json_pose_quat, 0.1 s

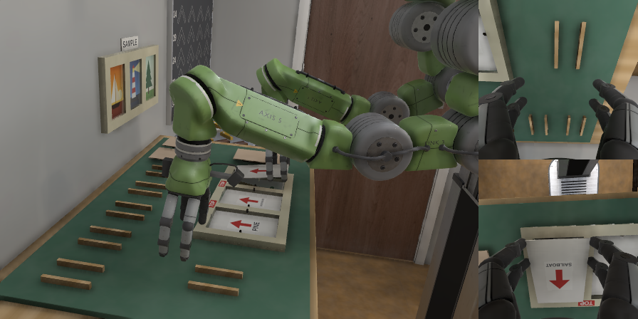R 377 -159 69, -15 1 -99, 2 100 0, 96, tips 18 -57 147, 18 56 147, -18 56 146, -18 -56 146. L 523 279 96, 7 0 -100, 0 100 0, 108, tips 18 62 147, 18 -61 147, -18 -62 147, -18 62 147. Base. Camera 352 924 489, 12 -93 -35, -99 -15 7
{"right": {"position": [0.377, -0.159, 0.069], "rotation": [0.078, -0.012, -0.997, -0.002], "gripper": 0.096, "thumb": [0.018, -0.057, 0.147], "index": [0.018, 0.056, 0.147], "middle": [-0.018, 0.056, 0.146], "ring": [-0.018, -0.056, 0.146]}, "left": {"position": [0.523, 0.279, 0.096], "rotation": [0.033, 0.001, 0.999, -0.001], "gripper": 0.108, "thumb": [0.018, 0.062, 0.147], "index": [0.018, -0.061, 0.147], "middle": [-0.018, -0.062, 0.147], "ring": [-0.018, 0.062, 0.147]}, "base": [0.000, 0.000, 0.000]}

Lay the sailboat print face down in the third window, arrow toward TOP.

{"right": {"position": [0.378, -0.158, 0.068], "rotation": [0.086, -0.012, -0.996, -0.008], "gripper": 0.082, "thumb": [0.018, -0.053, 0.147], "index": [0.018, 0.049, 0.148], "middle": [-0.018, 0.047, 0.147], "ring": [-0.018, -0.046, 0.147]}, "left": {"gripper": 0.107, "index": [0.018, -0.062, 0.147], "middle": [-0.018, -0.061, 0.147]}}
